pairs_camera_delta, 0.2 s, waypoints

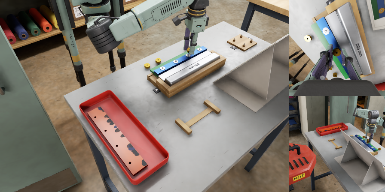R 190 -198 898, 2 69 73, 17 71 -68, 24. Base. Camera 603, -1 -69 -73

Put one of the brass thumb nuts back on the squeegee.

position x=-5 y=+4 z=+3 rotation rx=+0.1 ry=-0.1 rz=+0.1 grip=-9
